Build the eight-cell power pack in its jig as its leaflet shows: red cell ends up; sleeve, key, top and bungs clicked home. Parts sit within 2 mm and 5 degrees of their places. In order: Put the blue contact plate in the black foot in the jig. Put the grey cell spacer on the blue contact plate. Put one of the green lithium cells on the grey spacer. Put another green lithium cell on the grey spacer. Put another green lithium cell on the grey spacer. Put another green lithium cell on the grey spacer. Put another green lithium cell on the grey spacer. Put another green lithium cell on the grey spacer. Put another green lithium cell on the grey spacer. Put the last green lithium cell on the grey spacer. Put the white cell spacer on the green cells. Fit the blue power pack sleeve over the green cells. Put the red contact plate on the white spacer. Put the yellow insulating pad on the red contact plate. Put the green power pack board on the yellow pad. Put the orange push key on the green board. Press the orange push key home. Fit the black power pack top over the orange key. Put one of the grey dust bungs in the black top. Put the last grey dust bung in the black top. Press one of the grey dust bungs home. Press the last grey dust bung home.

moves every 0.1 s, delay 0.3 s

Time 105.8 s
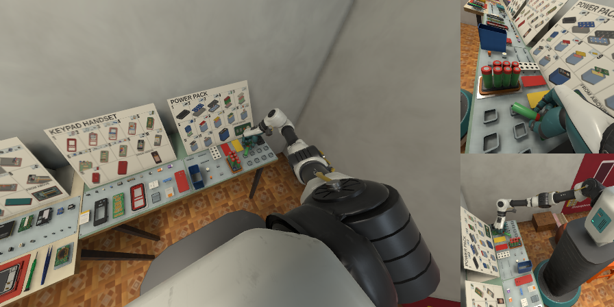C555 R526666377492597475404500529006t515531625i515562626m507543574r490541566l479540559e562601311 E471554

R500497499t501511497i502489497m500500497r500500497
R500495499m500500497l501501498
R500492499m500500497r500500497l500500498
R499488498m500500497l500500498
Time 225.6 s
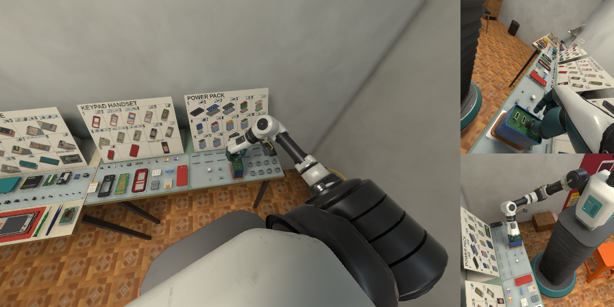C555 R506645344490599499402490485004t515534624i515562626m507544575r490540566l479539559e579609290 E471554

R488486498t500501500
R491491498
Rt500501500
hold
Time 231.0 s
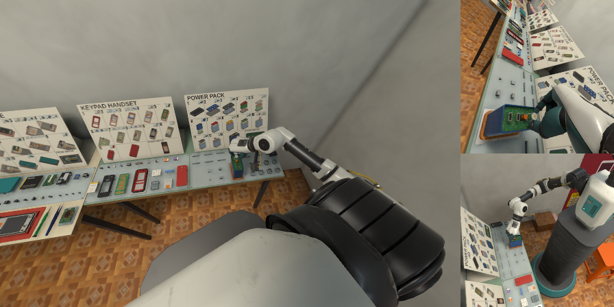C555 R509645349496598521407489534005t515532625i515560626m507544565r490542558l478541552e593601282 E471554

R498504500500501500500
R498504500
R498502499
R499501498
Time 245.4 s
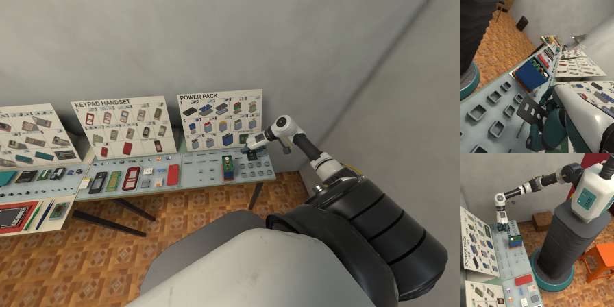C555 R526654359487598515403490479026t516519606i516575607m506544564r490542557l478541552e586603290 E471554

R457491473498504498500
R467496478499503498500
R477499485499502499500
R489500492
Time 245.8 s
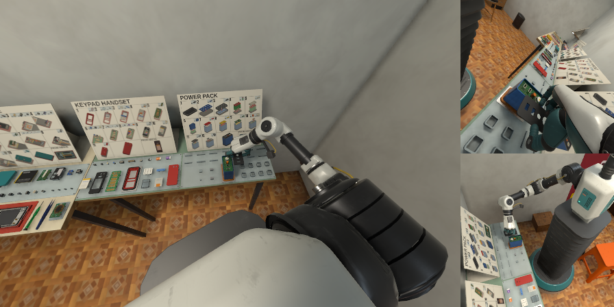C555 R508647348491599512401493485026t516519606i516575607m506544564r490543557l478541552e582608288 E471554

R496500496
hold
hold
hold
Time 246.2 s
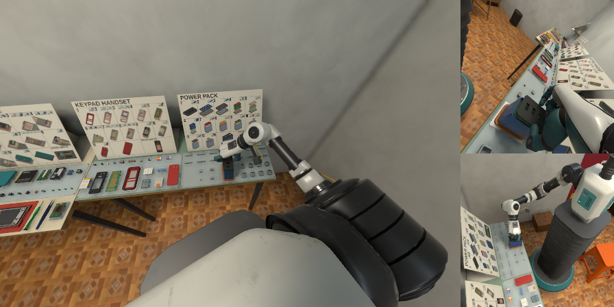C555 R499647342493599511401494488026t516519606i516575607m506545564r490543557l478541552e576613285 E471554

R499501499500499503500
R500504499501498505500
R500505499501498505500
R500503499
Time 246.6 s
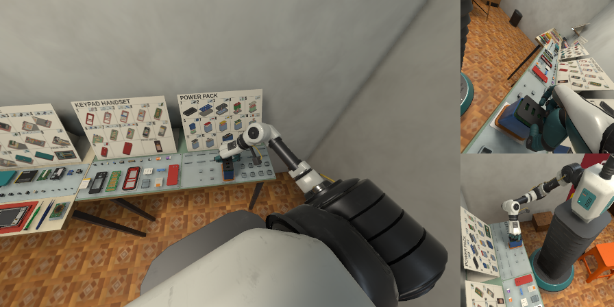C555 R499647342493599511401494488026t516519606i516575607m506545564r490543557l478541552e575613285 E471554

R501501498
R502500497500500499500
R501500497499500496500
R499500498498500494500
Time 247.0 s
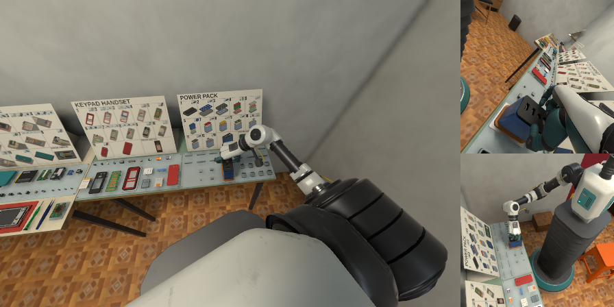C555 R498649342487598512402489486026t516519606i516575607m506545564r490543557l478541552e576613284 E471554

R498500499
R498500499499500498500
R499500499
hold
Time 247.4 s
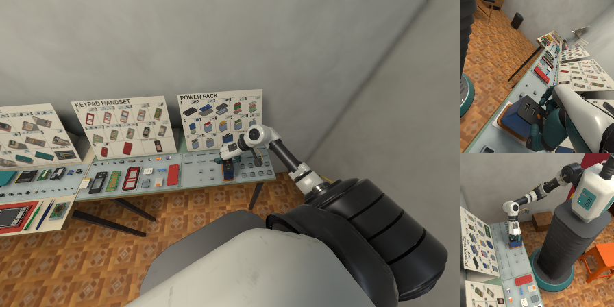C555 R499649341492599510401493486026t516519606i516576607m506544564r490543557l478541552e575614284 E471554

hold
hold
Rt500502500i500498500
R500497499t500501500i500500501
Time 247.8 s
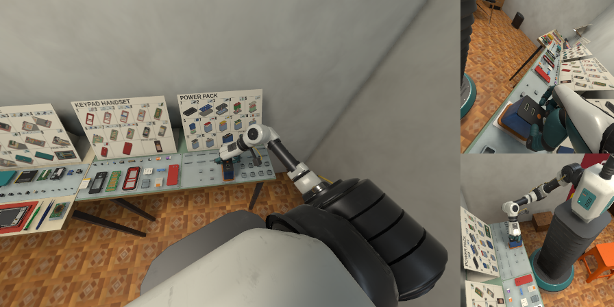C555 R499650341493599509401494486026t516519606i516575607m506544564r490543557l478541552e574614285 E471554

R500496499t499498501i500502500
R499496499t499495502i499505502
R499495499
R499493499t499496502i499503502m500500502r500499501l500499501
R500494499499501498500t500498501m500499505r500498503l501499504
R499496499497502496500m500499507r500497504l500499503
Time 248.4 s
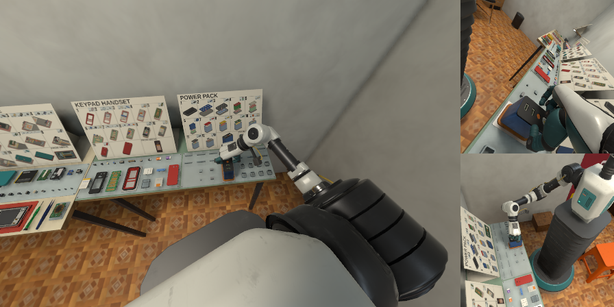C555 R499649341493599509401494486028t516517607i516577608m506544564r490543557l478541552e574614285 E471554

R499497498497502495500m500499507r500499506l500499503
R498498498497501495500m500500505l500500503
R499498498l501500502
Rr500500502l501500502
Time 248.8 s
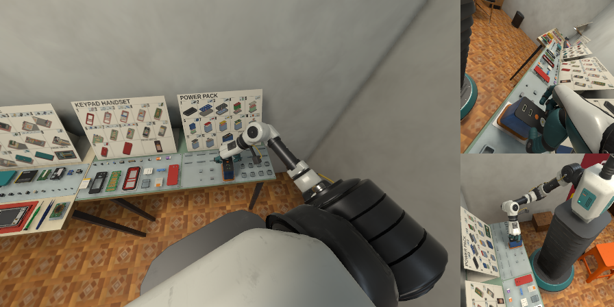C555 R499648341495600508401496487033t515514609i515580610m506544569r490540560l478540555e573614286 E471554

Rm500500501r500500502
Rl500500501
Rl500500501
R500499499t502512497i502488497l500499501
R500500499
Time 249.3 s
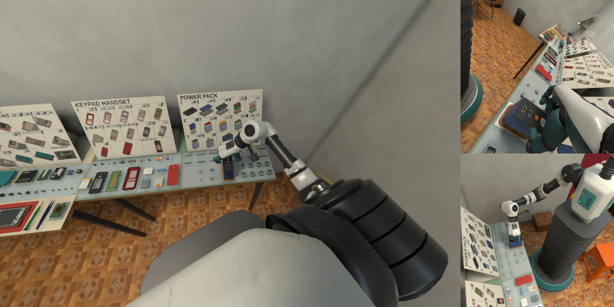C555 R499648341500600505401500488033t515514609i515580610m506543574r490540566l479540558e571614287 E471554

Ri502490498
R499501499t501507499i501495500
Rt499496500i500499500
R499501499t499497500i500497499m500500497r500500498l501501498
R500501499t499500500i500498500m500500501r500500501l501500500
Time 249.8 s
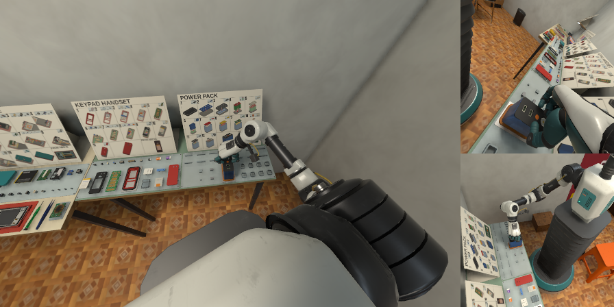C555 R499648341500600505401500488017t517524606i517569607m506543574r490540566l478539559e571614287 E471554

R500503499t500503500m500500501r500500501
R500505498t501504500r500500501
R499506498t501501500i500498500
R500508498t501503499i501496499m500500497r500500497l500501498
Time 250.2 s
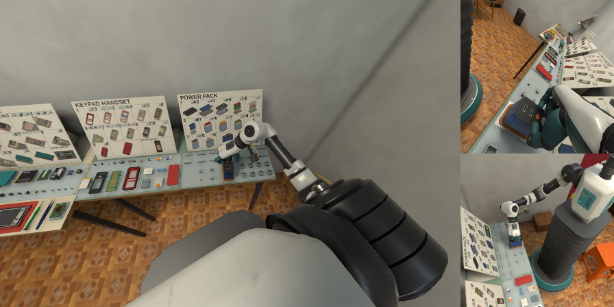C555 R499649341500600505401500488016t516523606i517566607m506543573r490540565l479539558e571615287 E471554

R500509499l500500497
R501507499i500497500m500500497r500500497
R502504498500501499500m500500497r500500497l500500498
R502499498t500501501m500500497r500500497l501501498
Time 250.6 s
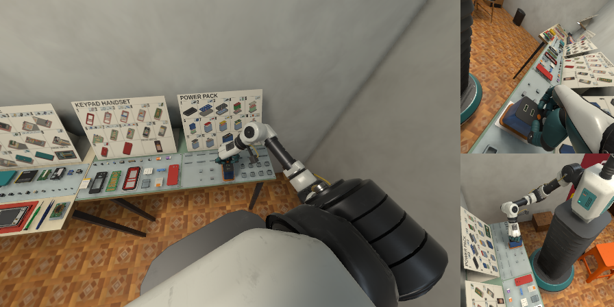C555 R498650342499600505401500488012t517527606i518564606m506543574r490540566l479539559e571615287 E471554

R502493498
R502486499i500499501m500500497r500500497l500501498
R500479499t500499501i499504501m500500502r500500503l500499503
R499480499m500500506l500499503
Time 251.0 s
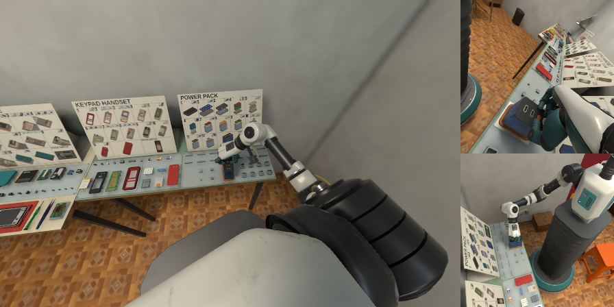C555 R499650341499600505401499489009t517529605i518563606m506543570r490540562l479539556e571615286 E471554

hold
Rr500500502l500500502
Rr500500502l500500502
hold
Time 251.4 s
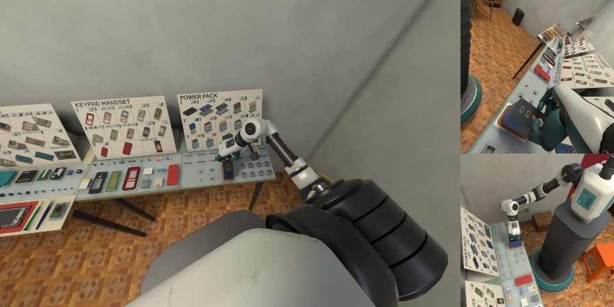C555 R499644341499600505401500489010t517529606i518565607m506543570r490540563l479539557e572613288 E471554

hold
hold
R487500501499500500500t500499500
R474503503498501500500
R458509506497502500500
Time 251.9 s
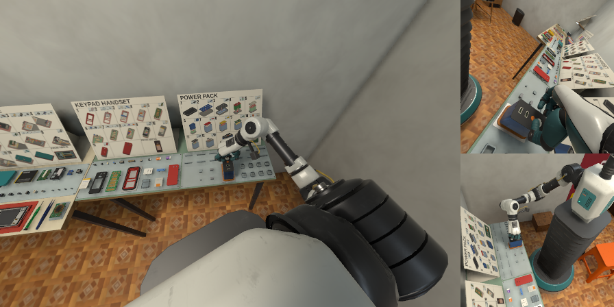C555 R499644341500600505401500489011t517528606i517566607m506543574r490540566l479539559e572613289 E471554

R452515507497502500500
R457522506498502500500
R470529504499501500500
R485534501499501500500
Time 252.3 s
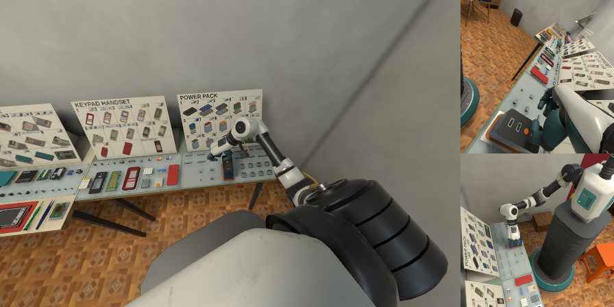C555 R488647343500600502400500491012t517527606i517566607m506543574r490540566l479539559e562617289 E471554

R495535500
R500532499
R500525498501500500500
R500515498
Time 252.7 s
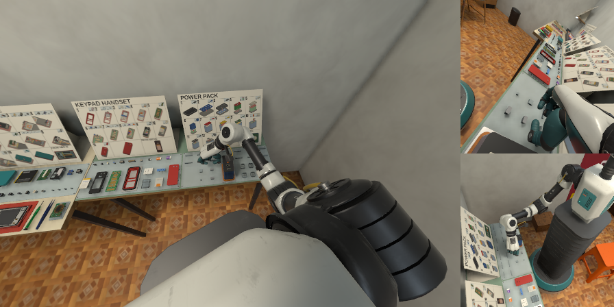C555 R478659345500600499400500492012t517527606i517566607m506543574r490540566l479539559e547621289 E471554

hold
hold
hold
hold
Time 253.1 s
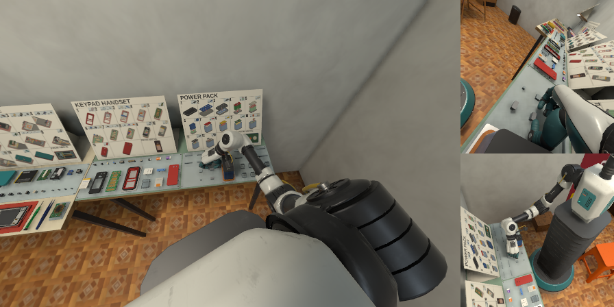C555 R478668345500600500400500492012t517527606i517566607m506543574r490540566l479539559e546622286 E471554

hold
hold
R500498500
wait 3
R499504498
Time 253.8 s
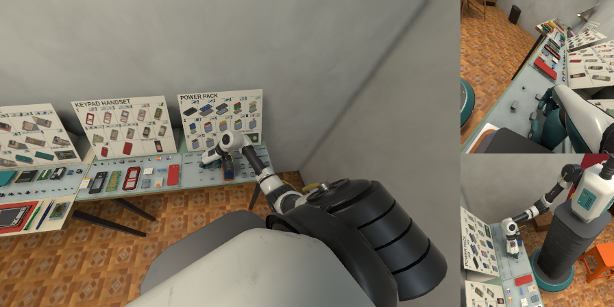C555 R478668345500600500400500492012t517527606i517566607m506543574r490540566l479539559e546622286 E471554

R498509498
R498511498
R499507499
R500503499
hold
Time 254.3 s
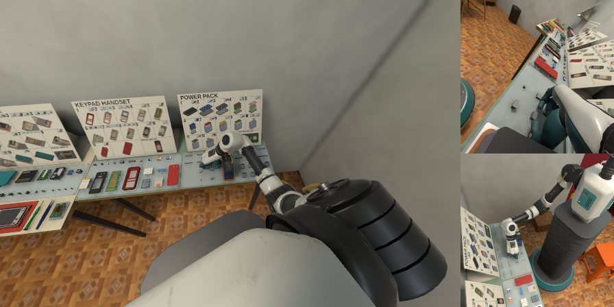C555 R478669345500600500400500492012t517527606i517566607m506543574r490540566l479539559e545622286 E471554

hold
hold
Rt500505500i500496500
hold
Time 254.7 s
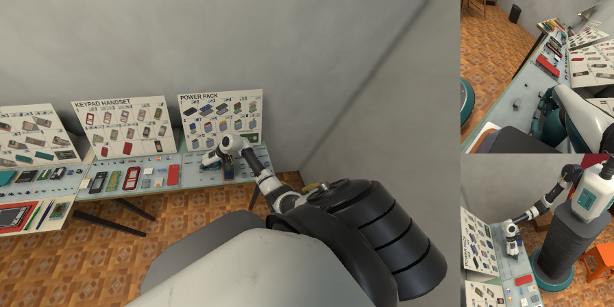C555 R478672345500600500400500492012t517527606i517566607m506543574r490540566l479539559e545622286 E471554

Ri500495500
Ri501495500
Rt500497500i500495500
Rt500498500i500499500
Rt501501498i500499498m500500498r500500499l500500499
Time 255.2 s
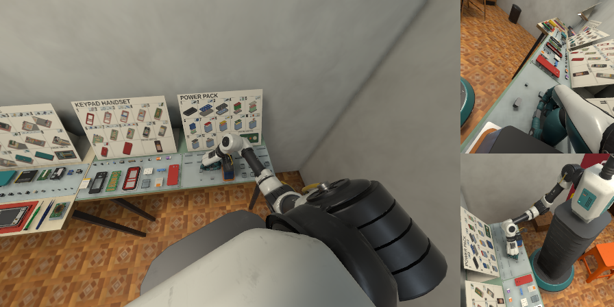C555 R478672345500600500400500492006t517531607i518562608m506543574r490540566l479539559e545622286 E471554

Rt501503498i501498498m500500497r500500497l501500497
Rt501505498i501496498m500500497
R500497499t500503499m500500497r500500497
R499494498m500500497r500500497l500500498
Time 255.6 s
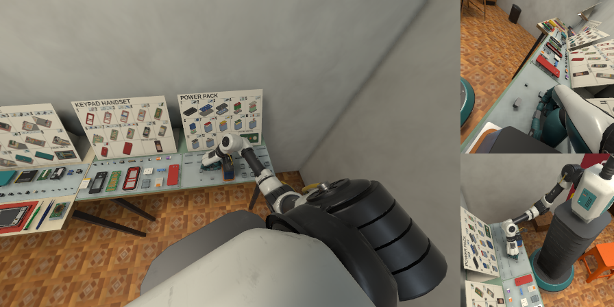C555 R478672345500600500400500492006t517530606i518560607m507543573r490540565l479539559e545622286 E471554

R499491498m500500497l500500498
R500487498m500500497r500500497l500500498
R500480499m500500497l500501498
R500473499
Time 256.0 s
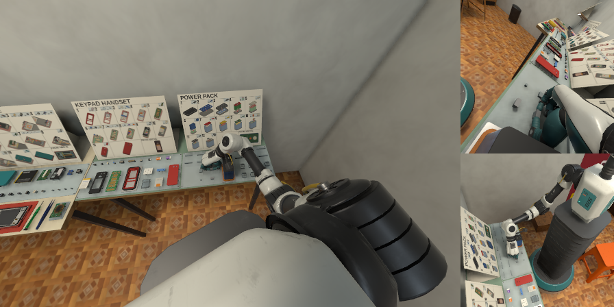C555 R478671345500600500400500492004t518532606i519560607m507543569r490540561l479539555e545622286 E471554

R500463499m500501498r500501499
R504456498501500500500
R518458494507500502500m500501498r499501499l500501499
R534467489512500504500
